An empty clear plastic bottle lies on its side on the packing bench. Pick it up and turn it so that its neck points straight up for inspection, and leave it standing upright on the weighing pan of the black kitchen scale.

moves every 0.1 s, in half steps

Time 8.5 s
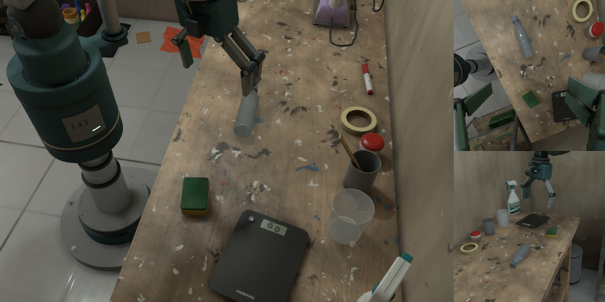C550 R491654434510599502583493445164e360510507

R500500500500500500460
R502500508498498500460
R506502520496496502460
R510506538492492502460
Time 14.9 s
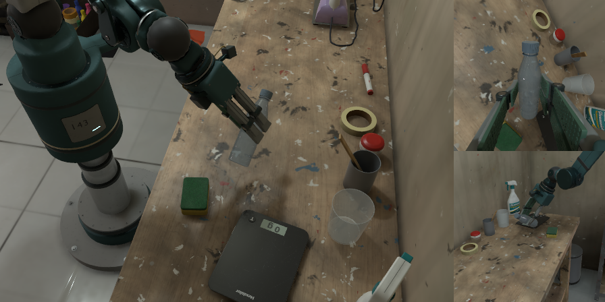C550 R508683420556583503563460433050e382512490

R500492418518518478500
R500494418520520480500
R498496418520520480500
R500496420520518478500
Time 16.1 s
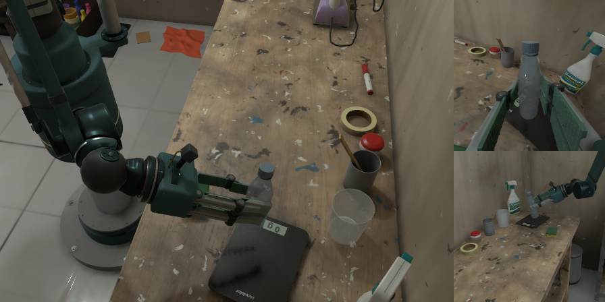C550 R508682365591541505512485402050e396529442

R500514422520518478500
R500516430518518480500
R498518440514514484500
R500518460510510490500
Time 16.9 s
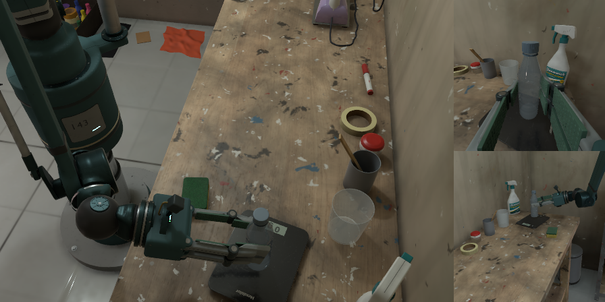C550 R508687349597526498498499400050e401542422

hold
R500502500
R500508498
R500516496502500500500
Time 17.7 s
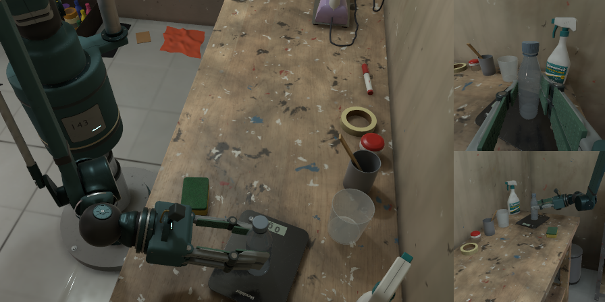C550 R508693348597526498498500400050e403546418

R500508500
hold
hold
hold
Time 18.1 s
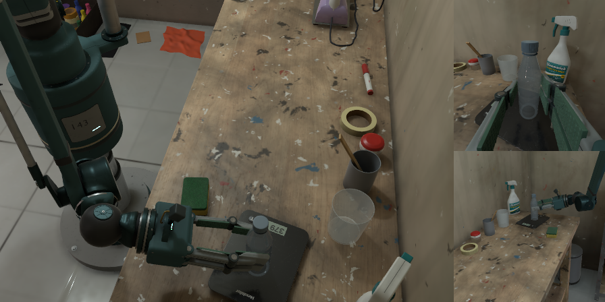C550 R508694348597526498498500400063e403547417

R500502500
hold
hold
hold
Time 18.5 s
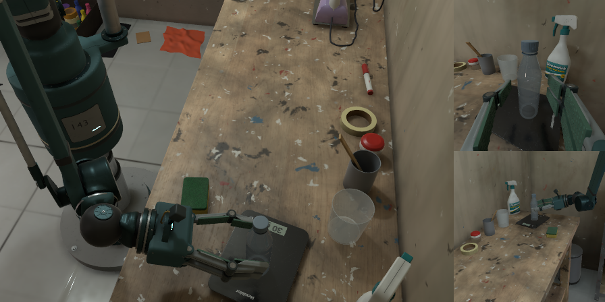C550 R508694348596526498498500400087e403547417

hold
R486496500
R470490502
R448478502
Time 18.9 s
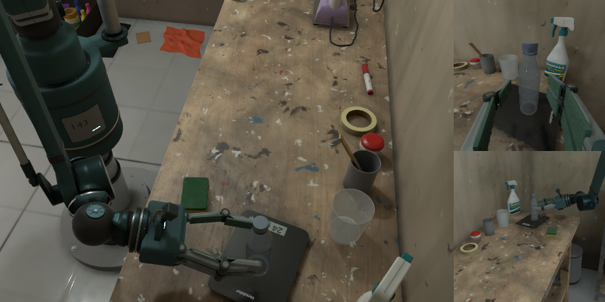C550 R504692348596526498498500400087e401546418

R432466502
R424448502
R430436504
R446434502
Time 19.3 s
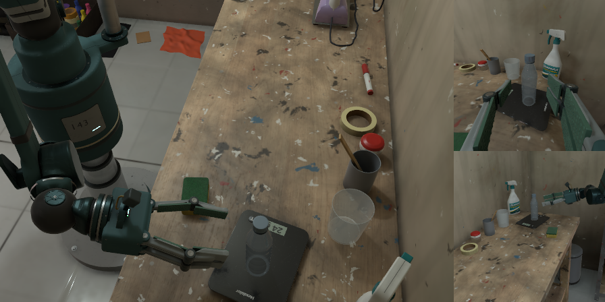C550 R488681349596527498498500400087e390537426

R462440500
R480454500
R488470500
R498486500
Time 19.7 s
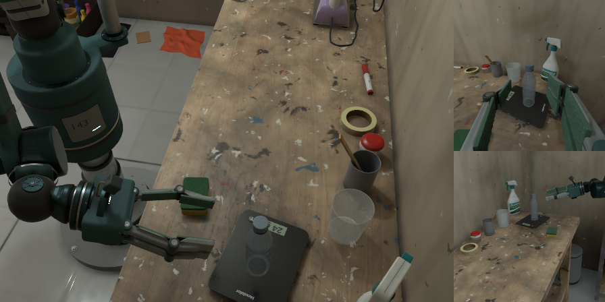C550 R483672349596527498498500400087e384530434

hold
R502500500
hold
hold
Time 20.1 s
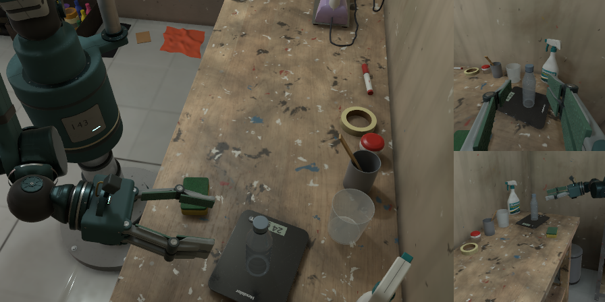C550 R483672349596526498498500400087e384530434

hold
hold
hold
hold
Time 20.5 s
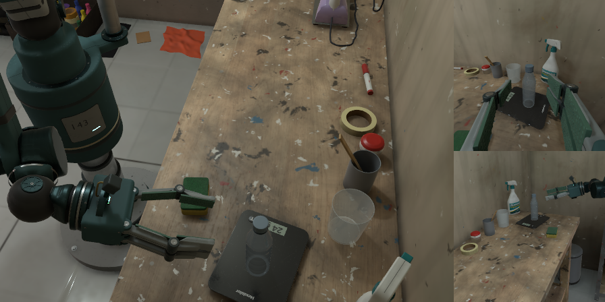C550 R483672349596526498498500400087e384530434

hold
hold
hold
hold
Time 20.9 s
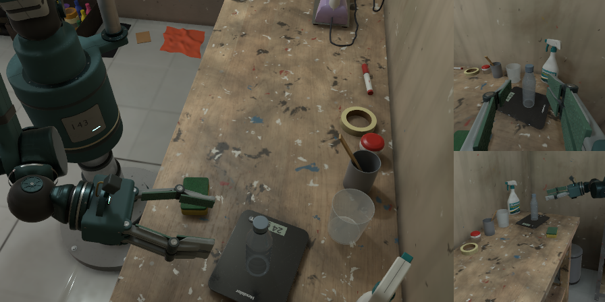C550 R483672349596526498498500400087e384530434

done
